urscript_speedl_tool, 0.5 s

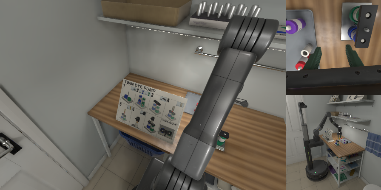R 436 634 499, 0 100 0, -39 0 -92, 54. Base. Head 29 43. Camera 781, 0 68 73, 100 0 0

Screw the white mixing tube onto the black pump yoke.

speedl(in_tool([-0.078, -0.183, 0.034, 0.00, 0.00, -0.15]), a=5)
rq_move(129)
set_base([0.000, 0.000, 0.000])
set_head([0.00, 0.00])
